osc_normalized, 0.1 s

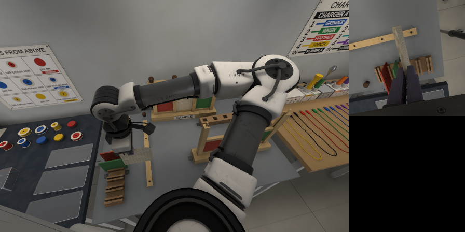R 443 226 1007, 0 1 -100, -91 -42 -1, 4. Base. Head 14 48. Camera 246 19 1454, 65 16 -74, 24 -97 0

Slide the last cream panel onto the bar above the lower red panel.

[0.060, -0.093, 0.099, 0.000, 0.000, 0.000, 1.00, 0.000, 0.000, 0.000, 0.000, 0.000]
